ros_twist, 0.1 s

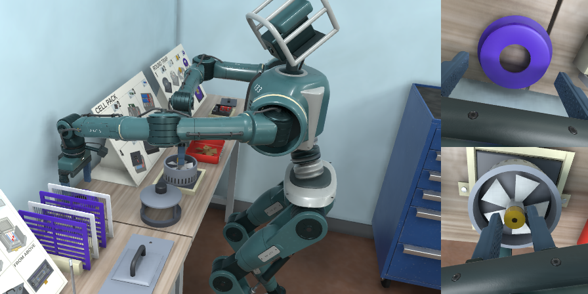R 353 97 91, -1 1 -100, 32 -95 -1, 32. L 610 330 64, -1 0 -100, 0 100 0, 110. Base. Camera 13 1313 807, 15 -87 -47, -98 -20 7

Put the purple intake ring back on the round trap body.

right_twist: {linear: {x: -0.001, y: -0.006, z: -0.005}, angular: {x: 0.00, y: 0.00, z: 0.00}}
right_gripper: {position: 0.032}
left_twist: {linear: {x: 0.000, y: 0.000, z: 0.000}, angular: {x: 0.00, y: 0.00, z: 0.00}}
left_gripper: {position: 0.110}
cmd_vel: {linear: {x: 0.000, y: 0.000}, angular: {z: 0.00}}
